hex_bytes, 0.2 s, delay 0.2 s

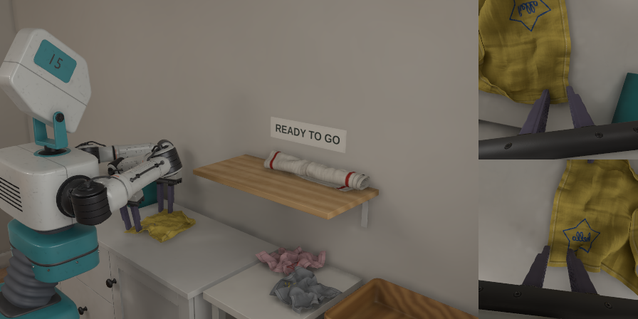R -406 779 1729, 9 97 21, 91 0 -41, 34. L -310 782 1907, -3 100 -8, -91 1 42, 34. Base. Camera 839, 0 29 96, 100 1 0

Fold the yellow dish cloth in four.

7FB802814800800800BBD7FB7FF82B800800800BC1800800800
